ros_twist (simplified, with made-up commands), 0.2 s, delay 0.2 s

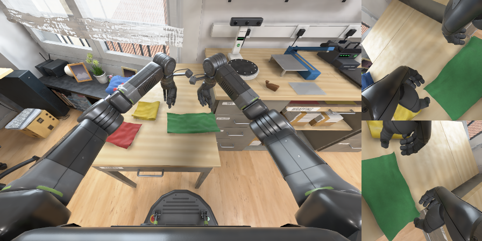R 572 -138 863, -39 -31 -87, 77 41 -49, 38, tips 15 21 124, 21 73 125, 4 74 125, -13 74 122, -28 76 109. L 575 52 862, -48 10 -87, -86 17 49, 38, tips 15 -21 124, 21 -74 125, 4 -73 125, -13 -74 122, -27 -76 109. Base. Head 0 49. Camera 107 0 1338, 60 0 -80, 0 -100 0

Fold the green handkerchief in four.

right_twist: {linear: {x: 0.003, y: 0.006, z: 0.017}, angular: {x: 0.05, y: -0.08, z: 0.05}}
right_gripper: {position: 0.039}
right_thumb: {thumb_x: 0.000, thumb_y: 0.000, thumb_z: 0.000}
right_index: {index_x: 0.000, index_y: 0.000, index_z: 0.000}
right_middle: {middle_x: 0.000, middle_y: 0.000, middle_z: 0.000}
right_ring: {ring_x: 0.000, ring_y: 0.000, ring_z: 0.000}
right_little: {little_x: 0.000, little_y: 0.000, little_z: 0.000}
left_twist: {linear: {x: -0.003, y: -0.001, z: 0.016}, angular: {x: -0.02, y: -0.05, z: 0.00}}
left_gripper: {position: 0.039}
left_thumb: {thumb_x: -0.001, thumb_y: 0.005, thumb_z: 0.000}
left_index: {index_x: 0.000, index_y: 0.000, index_z: 0.000}
left_middle: {middle_x: 0.000, middle_y: 0.000, middle_z: 0.000}
left_ring: {ring_x: 0.000, ring_y: 0.000, ring_z: 0.000}
left_little: {little_x: 0.000, little_y: 0.000, little_z: 0.000}
cmd_vel: {linear: {x: 0.000, y: 0.000}, angular: {z: 0.00}}
head: {pan: 0.00, tilt: 0.00}
